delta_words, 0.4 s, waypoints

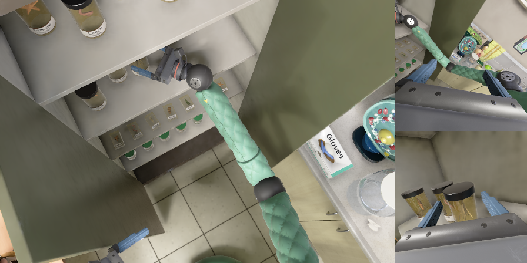R -184 1017 545, -93 0 38, 38 0 93, 92. L -82 777 -59, 76 38 54, 65 -32 -69, 110. Camera 1126, 0 96 27, 100 0 0

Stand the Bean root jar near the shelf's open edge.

R left 28 down 4 away 13 tipaway 0 L left 1 near 2 tipaway 0
